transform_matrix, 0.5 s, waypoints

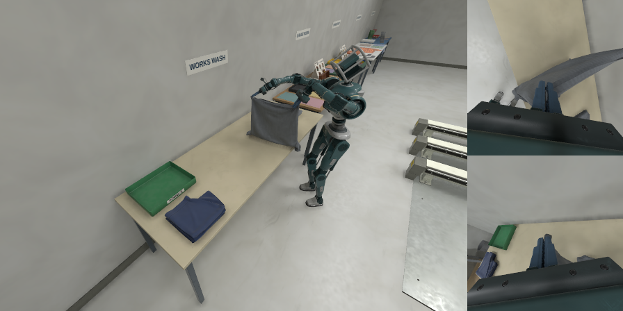R 749 -146 431, 85 3 -53, -18 -92 -34, 2. L 437 101 438, 48 -10 -87, 36 -88 30, 4. Base. Camera 898 1570 1110, 2 -78 -62, -100 -1 -2
right matrix: 0.498 -0.182 0.848 0.749 -0.387 -0.922 0.029 -0.146 0.776 -0.343 -0.530 0.431; gripper: 0.002
left matrix: 0.798 0.365 0.479 0.437 0.464 -0.880 -0.103 0.101 0.384 0.305 -0.872 0.438; gripper: 0.004
base: 0.000 0.000 0.000

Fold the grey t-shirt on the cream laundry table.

right matrix: 0.510 -0.192 0.839 0.774 -0.396 -0.918 0.030 -0.113 0.764 -0.348 -0.544 0.385; gripper: 0.000
left matrix: 0.820 0.383 0.427 0.463 0.460 -0.883 -0.091 0.134 0.342 0.270 -0.900 0.391; gripper: 0.006
